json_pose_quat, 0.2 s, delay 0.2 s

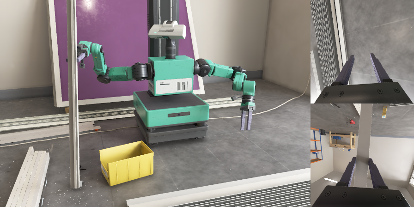R 324 -562 575, 95 -27 -13, 27 96 1, 38. L 456 295 178, 39 -26 -88, -91 0 -41, 50. Camera 1699 -516 791, -92 23 -31, 25 97 -2
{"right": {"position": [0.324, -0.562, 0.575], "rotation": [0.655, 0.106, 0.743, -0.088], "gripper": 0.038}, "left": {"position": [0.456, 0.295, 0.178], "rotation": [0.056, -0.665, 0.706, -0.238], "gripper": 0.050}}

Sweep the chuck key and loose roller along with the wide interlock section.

{"right": {"position": [0.332, -0.563, 0.594], "rotation": [0.657, 0.106, 0.741, -0.088], "gripper": 0.029}, "left": {"rotation": [0.055, -0.665, 0.706, -0.238]}}
